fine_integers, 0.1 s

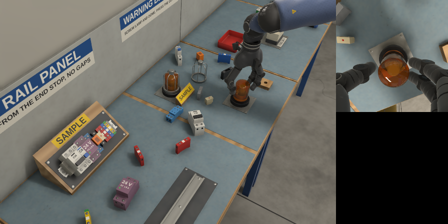R 743 -109 79, 0 1 -100, -7 -100 -1, 61, tips 0 -43 176, 15 41 178, -15 41 178. Base. Camera 53 638 903, 61 -37 -70, -51 -86 0
74339,-10871,7854,-31308,1045,16,6146,0,-4276,17637,1517,4136,17815,-1517,4106,17786,0,0,0

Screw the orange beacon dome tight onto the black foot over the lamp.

74291,-11020,7919,-30856,-5351,55,6179,0,-4257,17638,1517,4211,17820,-1517,4140,17791,1,8,4
